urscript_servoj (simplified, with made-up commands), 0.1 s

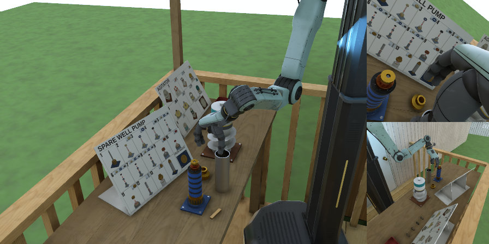R joints -53 17 96 -40 -109 78, 479 324 244, 0 0 -100, 77 -63 0, 74, tips 19 10 148, 31 102 150, 8 103 150, -13 48 79. Torso joints 840. Base. Camera 474 1443 994, 8 -86 -50, -100 -7 -4
servoj([-0.9259, 0.2955, 1.6719, -0.6927, -1.9047, 1.3574])
rq_move(91)
set_thumb([0.019, 0.010, 0.148])
set_index([0.031, 0.102, 0.150])
set_middle([0.008, 0.103, 0.150])
set_ring([-0.013, 0.048, 0.079])
set_torso([0.840])
set_base([0.000, 0.000, 0.0000])

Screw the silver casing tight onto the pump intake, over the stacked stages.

servoj([-0.9351, 0.1723, 1.8426, -0.6781, -1.8729, 1.2308])
set_thumb([0.019, 0.009, 0.148])
set_middle([0.008, 0.103, 0.149])
set_base([0.000, 0.000, 0.0001])
